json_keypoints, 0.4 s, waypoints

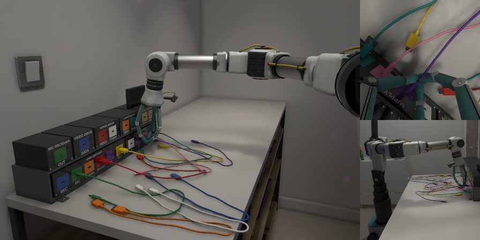R 710 -368 45, 19 -2 -98, -20 98 -5, 0, tips 0 -9 198, 5 -1 200, -3 1 200. Base. Camera 199 548 393, 37 -89 -25, -93 -38 -1
{"arm": {"points": [687.9, -366.2, 162.5, 712.5, -378.0, 45.2, 708.5, -358.4, 44.1], "thumb": [0.0, -8.7, 198.3], "index": [4.6, -1.3, 199.7], "middle": [-2.6, 1.2, 200.0]}, "base": [0.0, 0.0, 0.000]}

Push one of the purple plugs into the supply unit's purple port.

{"arm": {"points": [695.8, -365.3, 162.9, 723.3, -390.6, 46.4, 714.4, -343.5, 44.0], "thumb": [0.0, 9.0, 190.7], "index": [-24.2, -14.3, 184.7], "middle": [24.8, -14.5, 184.9]}}
